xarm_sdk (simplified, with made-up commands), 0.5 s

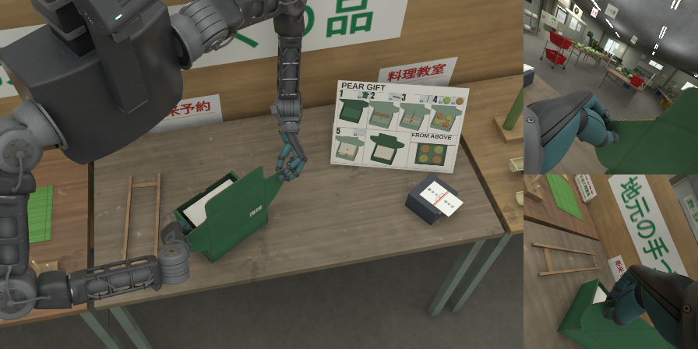R 192 -18 1012, -4 49 -87, -98 15 14, 0, tips 15 37 124, 20 50 125, 4 51 125, -13 51 122. L 221 326 1014, 16 -87 -46, -99 -17 -2, 0, tips 15 -38 125, 24 -51 126, 6 -52 124, -10 -42 57. Base. Camera 890 -323 2349, -44 37 -82, 69 73 -4
right.set_servo_cartesian([191.7, -18.3, 1012.2, 171.2, 28.0, -103.1])
right.set_gripper_position(0)
right.move_thumb(15.3, 36.7, 123.7)
right.move_index(20.5, 49.9, 124.6)
right.move_middle(3.6, 50.9, 124.8)
right.move_ring(-13.2, 51.2, 121.9)
left.set_servo_cartesian([221.3, 326.5, 1014.0, -177.8, -62.5, -82.4])
left.set_gripper_position(0)
left.move_thumb(14.8, -38.2, 125.1)
left.move_index(24.4, -51.2, 125.9)
left.move_middle(6.3, -52.5, 124.0)
left.move_ring(-10.2, -42.2, 56.9)
base.move(0.0, 0.0, 0.0)

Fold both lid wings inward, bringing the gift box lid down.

right.set_servo_cartesian([170.9, -11.3, 1012.5, 172.5, 27.8, -122.0])
right.move_thumb(16.2, 48.3, 120.0)
right.move_index(20.2, 44.5, 121.6)
right.move_middle(4.0, 47.4, 123.0)
right.move_ring(-12.5, 47.6, 120.3)
left.set_servo_cartesian([202.0, 323.0, 1014.4, -173.8, -62.7, -67.4])
left.move_thumb(16.7, -56.2, 118.9)
left.move_index(22.6, -44.2, 123.0)
left.move_middle(6.0, -49.6, 122.5)
left.move_ring(-10.2, -42.3, 56.5)
base.move(0.1, 0.1, 0.0)
